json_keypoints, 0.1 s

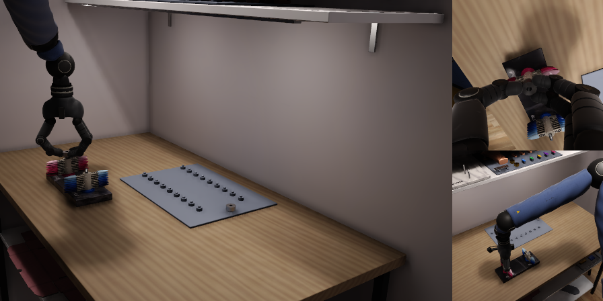R 628 -473 80, 0 0 -100, 46 -89 0, 12, tips 0 -19 158, 15 16 159, -15 16 159. Base. Camera -592 -1293 534, 92 26 -29, 28 -96 3
{"arm": {"points": [628.1, -473.2, 200.1, 620.7, -459.1, 80.0, 635.6, -487.9, 80.1], "thumb": [0.0, -18.9, 157.9], "index": [15.2, 16.2, 159.2], "middle": [-15.2, 15.8, 159.3]}, "base": [0.0, 0.0, 0.000]}

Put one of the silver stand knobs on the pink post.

{"arm": {"points": [629.2, -473.4, 198.4, 628.5, -463.6, 78.4, 629.7, -483.5, 78.4], "thumb": [0.0, -14.6, 156.2], "index": [15.2, 10.8, 157.0], "middle": [-15.2, 13.0, 158.2]}}
